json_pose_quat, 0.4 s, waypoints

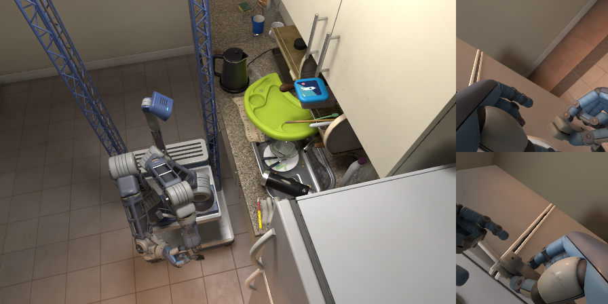R 588 62 1067, -5 93 35, 100 4 5, 3, tips 17 30 104, 14 52 105, 5 38 52, -9 36 47. L 588 71 1128, 6 1 -100, -99 -11 -6, 45, tips 12 -1 105, 12 -80 105, 5 -36 62, -8 -34 56. Camera 938 139 2238, -53 11 -84, 22 98 -1
{"right": {"position": [0.588, 0.062, 1.067], "rotation": [0.583, -0.379, -0.424, -0.581], "gripper": 0.003, "thumb": [0.017, 0.030, 0.104], "index": [0.014, 0.052, 0.105], "middle": [0.005, 0.038, 0.052], "ring": [-0.009, 0.036, 0.047]}, "left": {"position": [0.588, 0.071, 1.128], "rotation": [0.023, -0.745, 0.666, -0.019], "gripper": 0.045, "thumb": [0.012, -0.001, 0.105], "index": [0.012, -0.080, 0.105], "middle": [0.005, -0.036, 0.062], "ring": [-0.008, -0.034, 0.056]}}

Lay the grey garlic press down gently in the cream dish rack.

{"right": {"gripper": 0.000, "thumb": [0.018, 0.051, 0.094], "index": [0.017, 0.030, 0.095], "ring": [-0.009, 0.035, 0.048]}, "left": {"position": [0.589, 0.071, 1.119], "rotation": [0.018, -0.750, 0.661, -0.002], "gripper": 0.021, "thumb": [0.012, -0.014, 0.105], "index": [0.012, -0.065, 0.105], "middle": [0.005, -0.036, 0.063]}}
